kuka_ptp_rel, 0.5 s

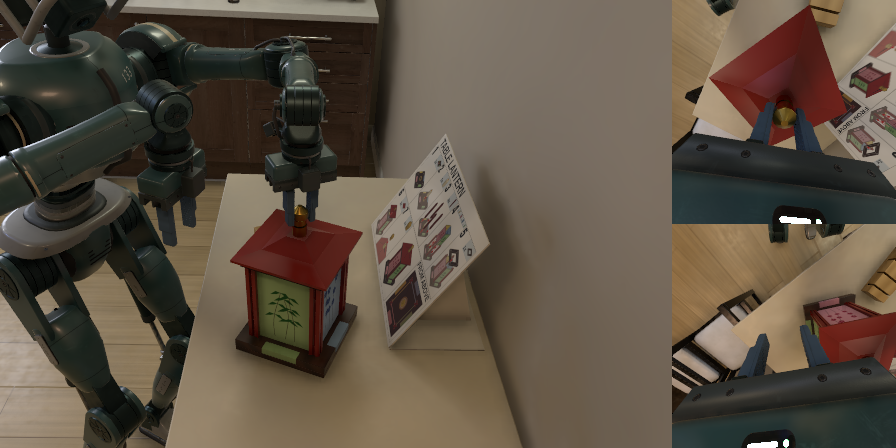R joints 105 41 -83 107 -73 102 -118, 410 -147 318, -1 1 -100, -13 99 2, 44. L joints 101 10 -87 66 -82 99 -159, 528 26 287, -1 2 -100, 60 80 1, 28. Torso joints 415. Base. Camera 981 -742 895, -37 73 -57, 88 48 5

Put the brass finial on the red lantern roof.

L: PTP_REL {A1 0.08, A2 0.43, A3 0.05, A4 0.82, A5 -0.29, A6 -0.56, A7 0.78}
L: GRIP(43.3)
